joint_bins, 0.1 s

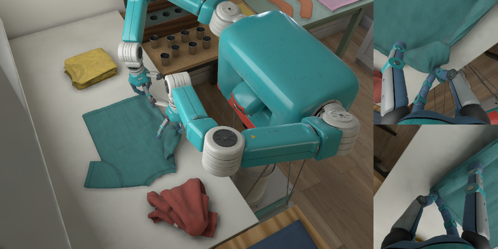R joints 95 81 -108 121 100 -66 52, 359 -340 816, -15 0 -99, 99 0 -15, 0, tips 0 -3 124, 83 0 119, 0 6 124, -76 0 121. L joints 101 13 -81 94 -85 81 11, 337 -80 865, 0 0 -100, 1 -100 0, 1, tips 0 6 124, 75 0 122, 0 -9 124, -84 0 118. Torso joints 356. Base. Camera 644 559 1799, -29 -54 -79, -89 46 1

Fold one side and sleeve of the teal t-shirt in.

128 128 128 128 128 128 128 0 128 128 128 128 128 128 128 128 128 128 128 128 128 128 128 128 128 128 128 0 128 128 128 128 128 128 128 128 128 128 128 128 128 128 128 128
